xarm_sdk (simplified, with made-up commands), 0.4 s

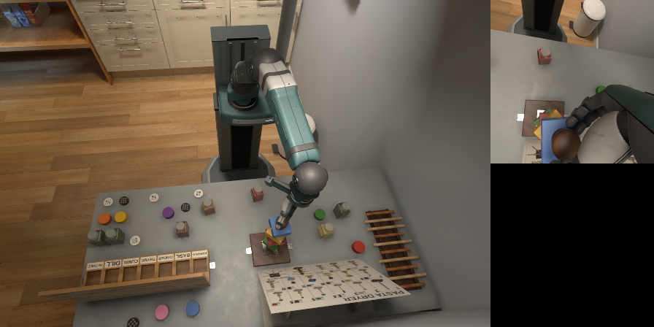R 655 49 349, 47 -38 -80, -62 50 -61, 48, tips 15 15 124, 21 78 125, 4 78 125. Base. Camera 896 -116 1115, -50 9 -86, 12 99 3
arm.set_servo_cartesian([654.8, 48.9, 348.9, -142.7, 0.2, -129.2])
arm.set_gripper_position(426)
arm.move_thumb(15.2, 15.1, 124.2)
arm.move_index(21.0, 78.3, 125.0)
arm.move_middle(3.8, 78.1, 125.3)
base.move(0.0, 0.0, 0.0)

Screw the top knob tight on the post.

arm.set_servo_cartesian([654.5, 45.1, 347.7, -143.1, 0.3, -96.3])
arm.set_gripper_position(439)
arm.move_thumb(15.4, 15.0, 124.2)
arm.move_index(21.5, 81.0, 125.3)
arm.move_middle(4.4, 78.6, 124.8)
base.move(0.1, 0.0, 0.0)
